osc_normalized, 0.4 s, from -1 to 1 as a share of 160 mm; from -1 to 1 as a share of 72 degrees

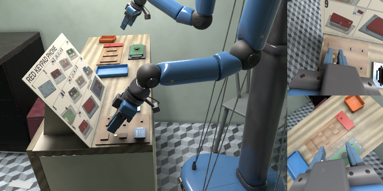R 424 -524 170, 42 -38 -82, -67 -74 0, 60. L 594 213 47, 57 -13 -81, -22 -98 0, 17. Base. Camera 608 967 592, -14 -85 -50, -98 20 -6

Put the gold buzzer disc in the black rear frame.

[0.000, 0.000, 0.000, 0.000, 0.000, 0.000, -0.27, -0.004, 0.000, -0.097, 0.000, 0.000, 0.000, 0.63, 0.000, 0.000, 0.000]
